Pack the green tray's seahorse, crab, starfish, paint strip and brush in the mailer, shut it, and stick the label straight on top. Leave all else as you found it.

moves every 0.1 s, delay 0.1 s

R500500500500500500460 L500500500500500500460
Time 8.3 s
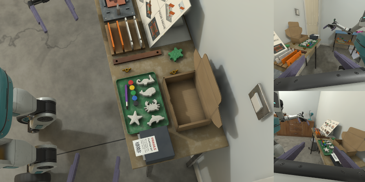C569 R463765292512528595599492490128e385773226 L419776427547531417417482447128e322781456

R501499503499503501460 L508495496501498501460
R503497509497507503460 L519488490501496502460
R504496513495510504500 L530482483502494502500
R505495515494513505460 L538477480503492503460
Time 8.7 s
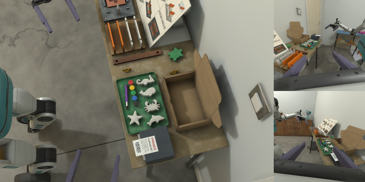C569 R464764295519533592598495481101e382772225 L426772423550533420421481442092e325779459

R506495516494514506460 L541474478503491503460
R506494516494514506471 L542474478503491503460
R505494516494515506500 L542475477503490504500
R505494516494515506500 L542475476504489504500
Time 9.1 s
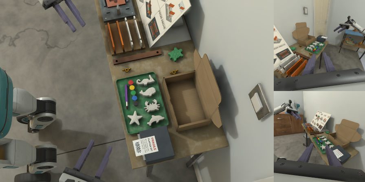C569 R467761302535544583592501460053e381766220 L444761413558541429430480431034e339766471

R504495515495513505500 L536479478504489504500
R503496512496510504500 L527486483503490503500e528462514
R503496510497509504500 L522490486502490503500e530490502
R503496511496510504500 L521491484503490504500e541509493
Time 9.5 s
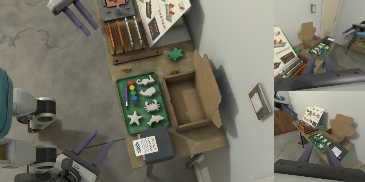C569 R468759308546552572583504445053e385760219 L457754405565548441442480421034e353751478

R503496512495512505500 L523492481504488505500e553511486
R504495514495513506500 L522494480505485505500e557508481
R504495515494514506500 L519497479506484506500
R504494515494514506500 L516499480506484507500
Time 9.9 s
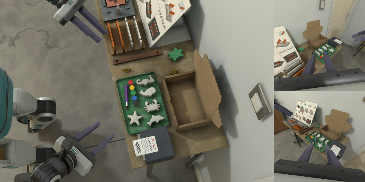C569 R470757314554562557571504429053e397758224 L466752396570558459461483409034e377755470

R504494515494515506500 L512502482506483507500
R503494515494515506500 L509504482506483506500e548488469
R502494515494514506500 L508505483506484506500e544484467
R502495513495512505500 L507505483506484507500e541482465
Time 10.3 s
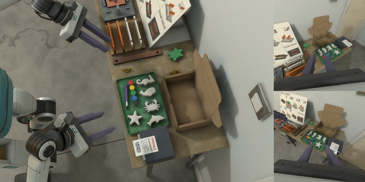C569 R471755320559571539553502415053e415754238 L471753388571568483487489401034e399750457

R502495511495511504500 L505506483506484507500e536476466
R501496508496509503500e519484521 L505505483506484507500e531470468
R500498505498505502500e509489509 L505504484505485506500e527470470
R500500501 L503504487504488505500e519477473
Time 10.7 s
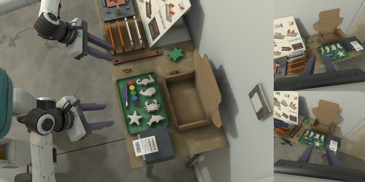C569 R472753324560576527541499409053e424748247 L474755381565575506512498401034e414738442

L501502492502494503500e509489486
hold
hold
hold
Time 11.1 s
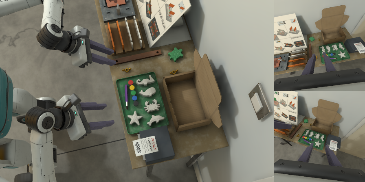C569 R472753324559576527542500409053e424748247 L474756379563577511517500401034e416735438

hold
hold
B500500494
B500500482
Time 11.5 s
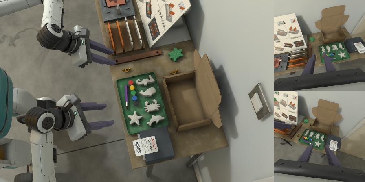C569 R472753323559576527541500409053e423748246 L474756378563577510516500401034e416736438

R500500499 B500500466
B500500451
L500500498 B500500440
R500500499 B500500433
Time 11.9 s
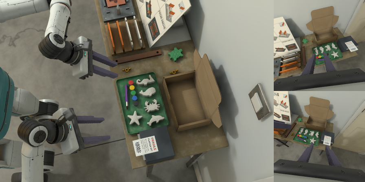C569 R468753305563576518528500404053e409748236 L478756359564577501502500400034e429736426

R499500499 B500500431
B500500433
R500500500 B500500440
B500500450
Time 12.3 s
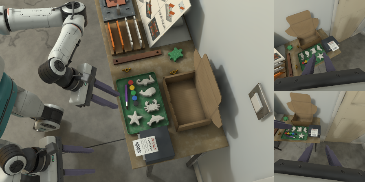C569 R457753280565576505508500400053e386748224 L478756331563577489482500402034e444736406

B500500464
R500500501 L501500501 B500500480
R501500502 B503500494
L501500502 B514500500
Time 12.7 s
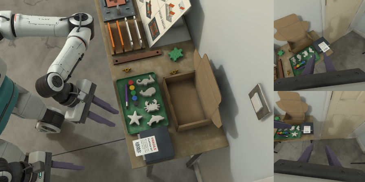C569 R453753272565576501501500400053e377748221 L477756321562577484475500403034e448736399

B529500501
L502502499 B543500501
B552500500
B554500500
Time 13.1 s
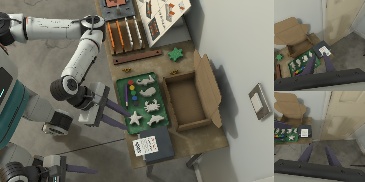C569 R469753267565576501501500400053e394748216 L493756317562577484476500403034e464736394

B550500500
B540500500
B526500500
B510500501
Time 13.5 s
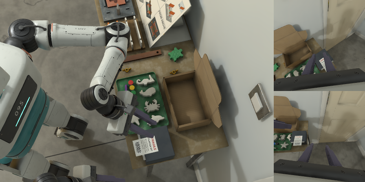C569 R487753261565576501501500400053e411748210 L511756311562577484476500403034e481736388

B501500508
B498500521
R501500501 L500500501 B499500537
L501501502 B500500551
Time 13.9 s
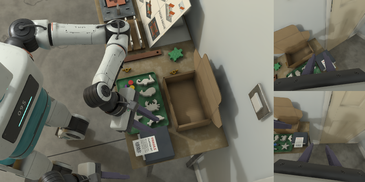C569 R491753268565576505507500400053e419748213 L511756319563577488481500402034e478736395

B500500561
R500500501 L500500501 B500500567
R500500501500499500500 B501500570
B501500570
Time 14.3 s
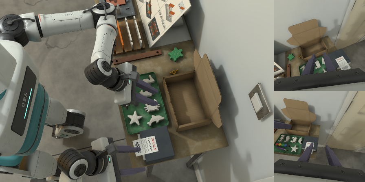C569 R501753293563576518528500404053e441748224 L511756347564577501501500400034e463736415

L500500500500499500500 B500500567
B500500559
B500500548
R500500499 L501500499 B500500535
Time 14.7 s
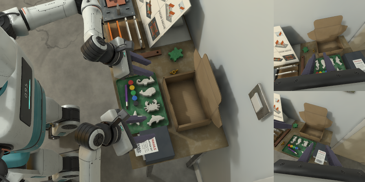C569 R506753315559576528543500410053e457748235 L507756370563577512519500402034e450736427

B500500521
R500499498 L500500499
R500500498500501500500 L500500498
hold
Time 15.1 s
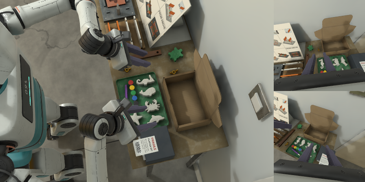C569 R506753321557576531548500412053e463748241 L505756376562577515524500403034e443736432

hold
L500500501500501500500
hold
hold
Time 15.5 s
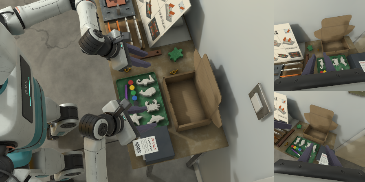C569 R506753321557576531547500412053e463748241 L505756376562577515523500403034e443736432

hold
R500501500 L500501500
R500506500e500506500 L500506500e500506500
R500514500e500514500 L500514500e500514500
R500521500e500520500 L500521500e500520500
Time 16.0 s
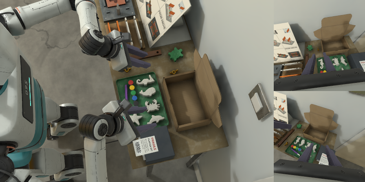C569 R506756322557576531547500412053e463751241 L505759376562577515523500403034e443739432

R500525500e499524499 L500525500e499524501
R500526500e498524498 L500526500e499524501
R500521500e499520499 L500521500e500520500
R500518500e500518500 L500518500e500518500
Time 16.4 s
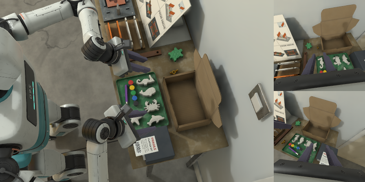C569 R506767321557576531547500412053e463761241 L505769377562577515523500403034e443749432

R500517500e501518501 L500517500e500518500
R500520500e500520500 L500520500e500520500
R500519500e500520500 L500520500e500520500
R500517500e501518501 L500517500e500518499
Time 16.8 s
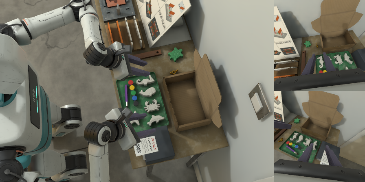C569 R506775321557576531547500412053e463769241 L505778377562577515523500403034e443757432

R500512500e503515502 L500512500e501515499
hold
hold
hold
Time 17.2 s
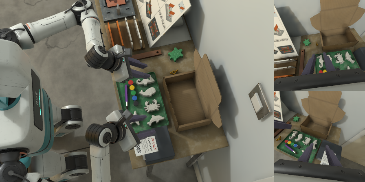C569 R506778321557576531547500412053e464773241 L505781377562577514523500403034e443761432

hold
hold
R500507499e497498493 L500510499e497499503
R501513498e494497487 L501520499e496498507
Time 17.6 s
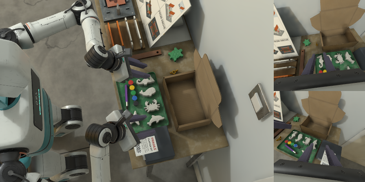C569 R506779321557576530547500412053e463772240 L505782376562577515523500403034e443761433

R501514498e494500489 L502527499e495497510
R500512499 L501531499500501500500e495502507
R500507499500501500500 L501528499e496507505
L501522499
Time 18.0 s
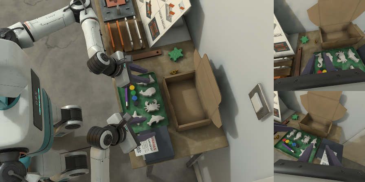C569 R507784321558576530547500412053e461773237 L506795376562577514522500402034e441761436

L500511500
hold
L500500500
hold
L500502500
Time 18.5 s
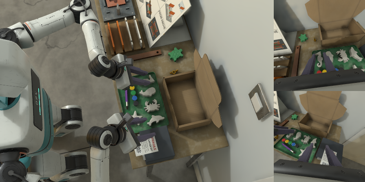C569 R507784321558576530546500411053e461773237 L506797376563577514522500402034e441763436

L500510500
L501519500500501500500
L501520500
L500516500500501500495
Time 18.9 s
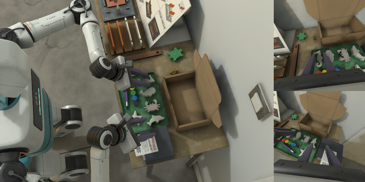C569 R507784321558576530546500411053e461773237 L506804376562577514521500402034e440766436

L500510501
L500506500
L500503500
L500501500500500500495
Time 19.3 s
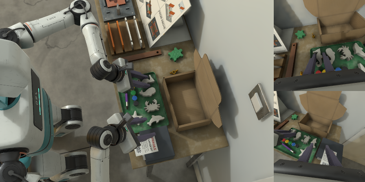C569 R507784321558576530546500411053e461773237 L506807376563577513521500402029e439768437

hold
L500501500500500500495
hold
L500501500500500500495
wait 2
L500487500
L500472500500499500500
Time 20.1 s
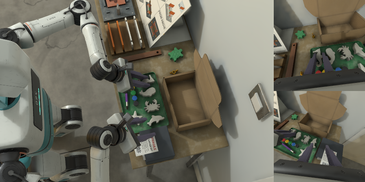C569 R507784321558576530546500411053e461773237 L506805376563577513521500402025e439767437

L502458499
L508454499500499500500
L525466495500499500500
L541482492500498500500
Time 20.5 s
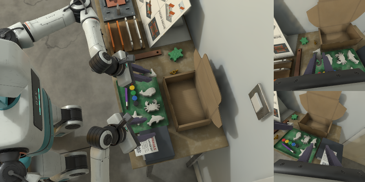C569 R507784321558576530546500411053e461773237 L511788375562577514522500403025e443758433

L550494490
L553498490500499499500
L553500490500499499500
L551501490500499499500
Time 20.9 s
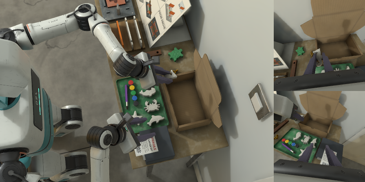C569 R507784321558576530546500411053e461773237 L533786371561578516525500403025e450754419

L544501491500499498500
L535501494
L520500497
L507500499
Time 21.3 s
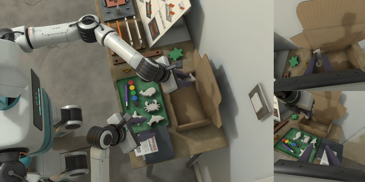C569 R507784321558576530546500411053e461773237 L547786368561577516526500403025e453752407

hold
hold
hold
L500511500
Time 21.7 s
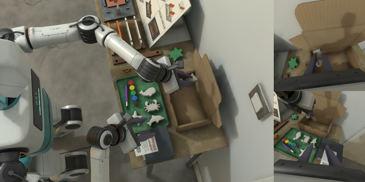C569 R507784321558576530546500411053e461773237 L548786368562577516526500403025e453752407

L500523500
L500531500
L500533501
L500530500
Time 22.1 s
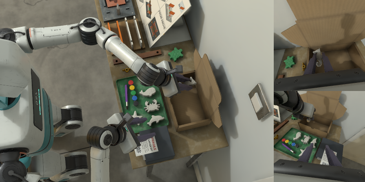C569 R507784321558576530546500411053e461773237 L548799368562577516526500403025e452759408

L500525500
L499517500
L499511500500500500510
L500505500500500500507
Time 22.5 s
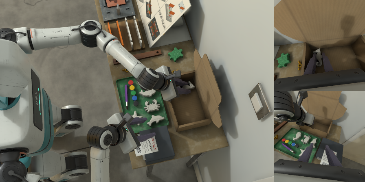C569 R507784321558576530546500411053e461773237 L547807368562577516526500403025e452763409

hold
hold
hold
hold
hold
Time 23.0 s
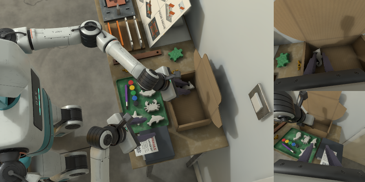C569 R507784321558576530546500411053e461773237 L548807368562577516526500403032e452763409

hold
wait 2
L500487500
L500471500
L500457499
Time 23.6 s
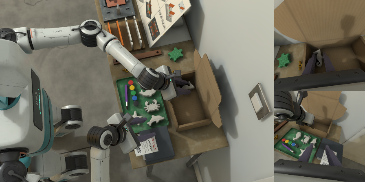C569 R507784321558576530546500411053e461773237 L548801368562577516526500403032e452760409

L498454500500501500497
L491464503500507500500
L484478506500513500500
L479490507500516501500
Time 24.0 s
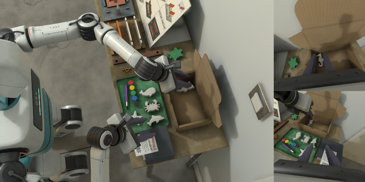C569 R507784321558576530546500411053e461773237 L544786369564577510516500401029e451753415

R500501503 L477497506500517501500
R503502515500504500500 L476500507500518501500
R506503529500509500500 L476501508500518501500
R508503541500512500500e523483546 L476501508500518500500
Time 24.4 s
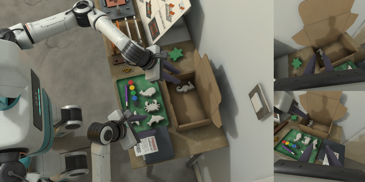C569 R508785327559576527541500409053e465773245 L533784372563577493489500401029e444756431

R509505546500513500500e522472548 L476500507500518500500
R509512545500512500500e516476545 L475499507500517501500
R507520539501510500500e509487540 L475500507500517501500
R505525526501506499500e503501525 L475500506500518501500
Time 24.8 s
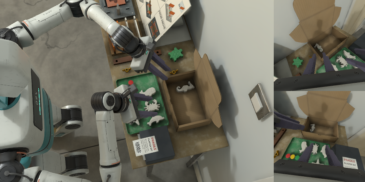C569 R512790346563576515524500403053e472764265 L522784375560577477463501407029e436759443

R502527514e500509510 L475500507500518501500
R501518505e499508502 L475500507500518500500
R500506501 L475500507500518500500
L474500507500518501500
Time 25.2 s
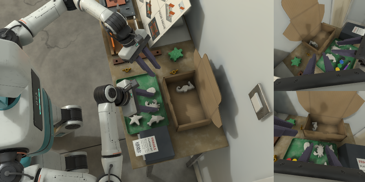C569 R512797350564576514522500402053e472766268 L511784378551577462440501420029e427761452

L474500508500518501500
L474500508500518501500
L474499508500518501500
L474500508500518501500
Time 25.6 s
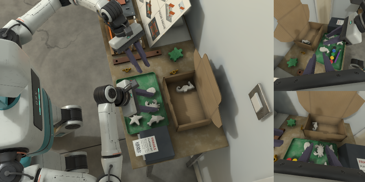C569 R512797350564576515522500402053e472766267 L500784382539577450420500439029e419762458

L473501509500518500500
L473500509500518500500
L473500509501517501500
L476499508501516501500
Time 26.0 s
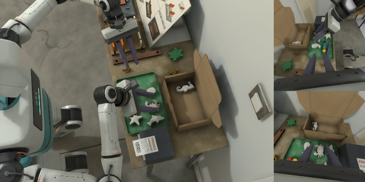C569 R512797350564576515522500402053e472766267 L488784386524578442407500463029e414763461

L479500507500514500500
L488500504500509500500
L496500502
L500500500
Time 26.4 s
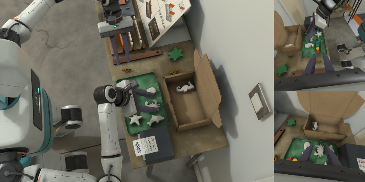C569 R512797350564576515522500402053e472766267 L482784388515578439403500476029e412764462

hold
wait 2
R500510500
R501520500
R501521499500500501500
